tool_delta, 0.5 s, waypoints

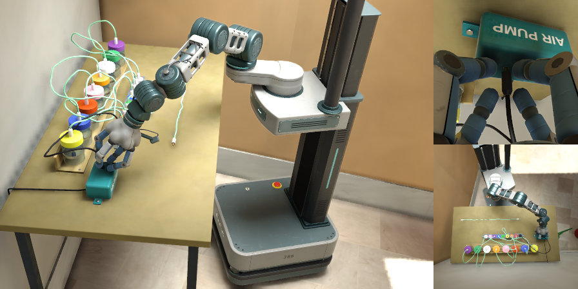R -280 964 1139, -51 85 -13, -42 -37 -83, 34, tips 0 -27 158, 24 0 157, 0 26 158, -26 0 158. Base. Camera 1049, 4 61 79, 100 -6 0

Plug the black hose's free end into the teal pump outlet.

R499501498501501500490t500507500i496500501m500493500r506500500 B500500499
